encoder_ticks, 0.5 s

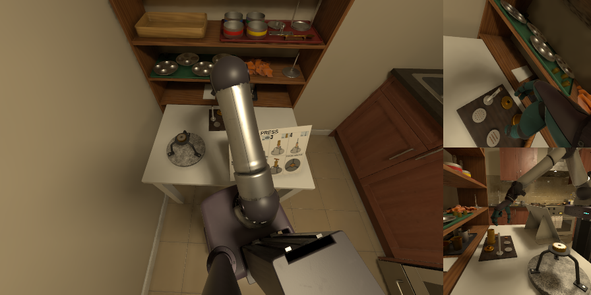R joints -1 50 -22 81 65 29 -69, 690 -92 185, -1 -1 -100, 99 13 -1, 67, tips 15 6 124, 24 87 125, 6 88 125, -10 40 66, -21 39 60. Torso joints 724. Base. Camera 8 133 834, 49 -16 -86, -31 -95 0
2036,2618,1795,2968,2789,2376,1262,67,15,6,124,24,87,125,6,88,125,-10,40,66,-21,39,60,724,0,0,2048

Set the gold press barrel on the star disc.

2197,2807,1801,2663,2763,2549,1209,67,15,5,124,24,88,126,6,87,125,-10,40,65,-21,39,60,725,0,0,2048
